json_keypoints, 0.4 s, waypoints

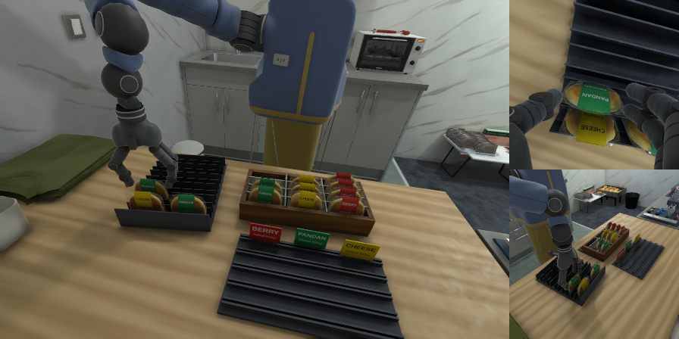R 763 -259 96, 0 0 -100, -43 90 1, 82, tips 0 -53 177, 15 52 178, -15 52 178. Base. Camera 1167 160 503, -79 -23 -57, -31 95 5
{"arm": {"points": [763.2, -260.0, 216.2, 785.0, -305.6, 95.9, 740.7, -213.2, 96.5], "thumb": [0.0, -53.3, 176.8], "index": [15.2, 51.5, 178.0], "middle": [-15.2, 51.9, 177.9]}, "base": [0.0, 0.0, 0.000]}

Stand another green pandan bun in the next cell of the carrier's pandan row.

{"arm": {"points": [763.1, -260.0, 216.3, 780.4, -296.5, 96.0, 744.9, -222.3, 96.5], "thumb": [0.0, -47.7, 177.0], "index": [15.2, 46.5, 178.1], "middle": [-15.2, 46.9, 178.2]}}
